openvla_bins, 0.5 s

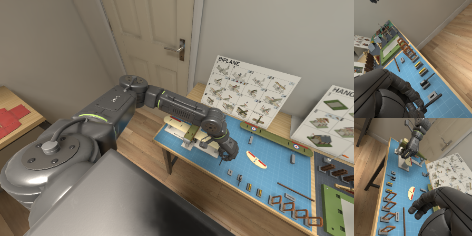R 512 314 250, 0 61 79, -48 -70 54, 50, tips 13 8 104, 20 70 105, 5 70 105, -8 34 55, -18 33 50. L 199 163 543, 0 60 80, -86 -40 31, 3, tips 13 -32 104, 21 -46 105, 5 -48 105, -9 -36 47, -18 -35 43. Base. Head 32 53. Camera 1435, 0 -61 -79

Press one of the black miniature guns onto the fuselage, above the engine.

128 128 128 128 128 128 159 128 128 128 128 128 128 128 128 128 128 128 128 128 128 128 48 62 148 129 127 121 0 128 128 128 128 128 128 128 128 128 128 128 128 128 128 128 128 128 128 128 128
